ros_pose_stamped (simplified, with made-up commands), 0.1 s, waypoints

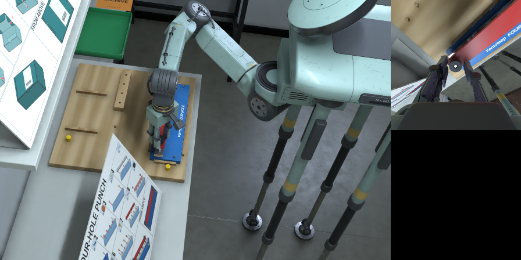R 554 155 946, 0 0 -100, -66 -75 0, 36. Base. Camera 483 1234 2311, -2 -64 -77, -99 -9 10
pose: {position: {x: 0.5544, y: 0.1550, z: 0.9464}, orientation: {x: -0.935, y: 0.355, z: 0.003, w: 0.000}}
gripper: {position: 0.0355}
base: {forward: 0.0000, left: 0.0000, turn_left: 0.000}

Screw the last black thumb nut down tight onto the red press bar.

pose: {position: {x: 0.5542, y: 0.1551, z: 0.9463}, orientation: {x: -0.993, y: -0.119, z: 0.001, w: 0.001}}
base: {forward: -0.0002, left: 0.0000, turn_left: 0.000}
